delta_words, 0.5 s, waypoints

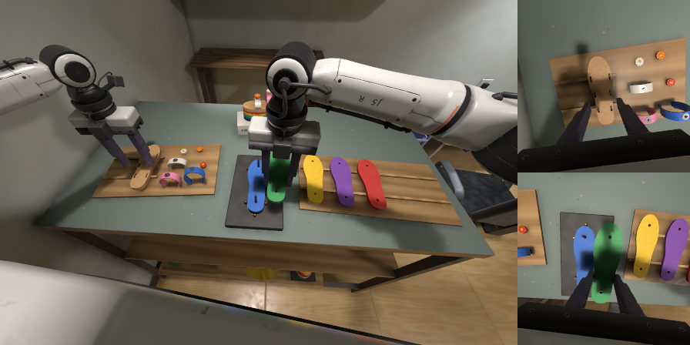R 48 379 279, 1 100 0, 99 -1 -15, 46. L -353 409 366, -2 100 0, 100 2 4, 60. Base. Head 10 52. Camera 473, 0 78 62, 100 0 0

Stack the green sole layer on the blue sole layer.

R left 12 down 5 near 2 ccw 5 close 10 L right 0 tipaway 0 B500500500 E500500
